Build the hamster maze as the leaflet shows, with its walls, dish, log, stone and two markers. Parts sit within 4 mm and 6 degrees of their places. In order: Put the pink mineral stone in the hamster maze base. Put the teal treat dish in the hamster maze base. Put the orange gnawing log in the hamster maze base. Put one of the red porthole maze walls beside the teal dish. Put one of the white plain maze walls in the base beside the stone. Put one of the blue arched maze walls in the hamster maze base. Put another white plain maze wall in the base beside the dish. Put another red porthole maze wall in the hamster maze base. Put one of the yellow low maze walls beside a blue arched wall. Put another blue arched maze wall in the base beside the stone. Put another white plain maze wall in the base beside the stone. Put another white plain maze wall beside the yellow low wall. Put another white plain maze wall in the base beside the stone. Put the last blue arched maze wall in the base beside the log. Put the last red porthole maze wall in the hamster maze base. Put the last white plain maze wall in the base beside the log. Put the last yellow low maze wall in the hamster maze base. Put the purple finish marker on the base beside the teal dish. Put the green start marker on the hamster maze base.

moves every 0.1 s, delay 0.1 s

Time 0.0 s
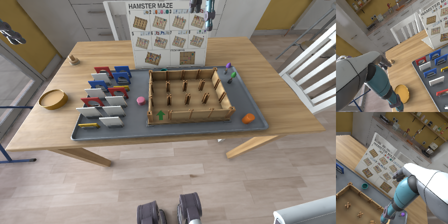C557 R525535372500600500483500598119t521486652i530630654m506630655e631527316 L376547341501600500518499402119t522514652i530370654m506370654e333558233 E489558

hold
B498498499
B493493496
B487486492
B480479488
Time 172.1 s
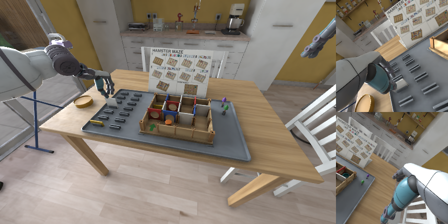C542 R610524338500600501522499598119t521486652i530630654m506630655e659528231 L413589395502600503478503402014t521459654i530425654m505425655e333534278 E512542

hold
hold
L500510500e500497501
L500520500t501497500i500501500m500502500
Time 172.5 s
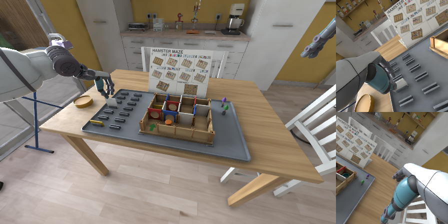C541 R610524338500600501522499598119t521486652i530630654m506630655e659528231 L413589395502600503479503402014t521459654i530425654m505425655e332534278 E512542

L500521500t501495500i500505500m500505500
L500517500
L500508500i500501500m500501500
Lt500494498i500502499m501502499
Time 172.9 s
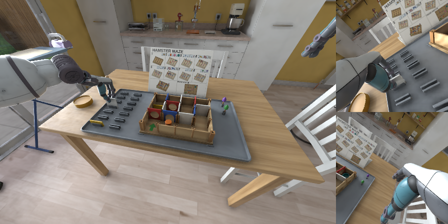C542 R610523338500600501522499598119t521486652i530630654m506630655e659528231 L413597395501600503479503402006t522455654i530429655m505429655e333534278 E512542

Lt500500499i500501500m500501500
L500500500t500498500m500502500
Lt500501500i500499500m499500500
Lt500493498i500503499m500501499
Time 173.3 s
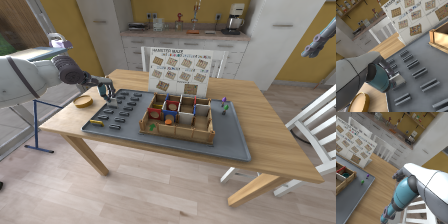C542 R610523338500600501522499598119t521486652i530630654m506630655e659528231 L413597395501600503479503402004t522454653i530429655m506430655e332534278 E512542

Lt501487495i499507497m501503498
Lt502483494i499510496m501505497
Lt502485495
Lm500505498
hold
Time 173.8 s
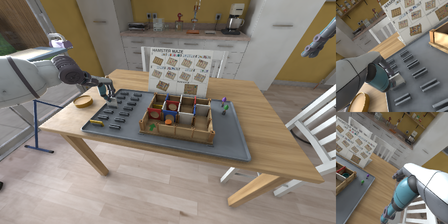C542 R610523338500600501522499598119t521486652i530630654m506630655e659528231 L413597395501600503479503402000t522450652i529430654m506430654e332534278 E512542

hold
L500492500
L501483500
L501471500500502500500
L501464499500504500500
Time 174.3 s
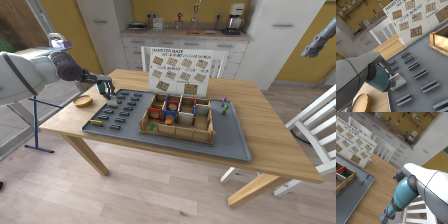C542 R610523338500600501522500598119t521486652i530630654m506630655e659528231 L413592395501600503478503402000t522450652i529430654m506430654e332534278 E512542

L505461497500510500500
L511464494500515500500
L518469490500518500500
L525476487500518499500
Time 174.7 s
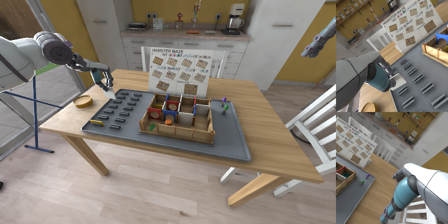C542 R610523338500600501522499598119t521486652i530630654m506630655e659528231 L416576393502600504462504407000t522450652i529430654m506430654e332532278 E512542

L530485484500518499500
L533491482500519499500e504496508
L534496482500519499500e504495508
L534498482500518499500
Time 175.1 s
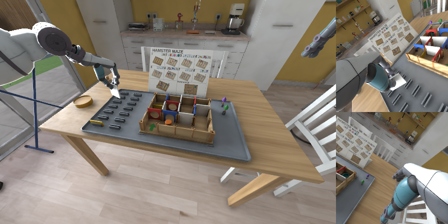C542 R610523338500600501522500598119t521486652i530630654m506630655e659528231 L429570386503600503438505421000t522450652i529430654m506430654e333531280 E512542

L534501481499518499500
L535501481499519499500
L535501482500519499500
L534501482500518500500
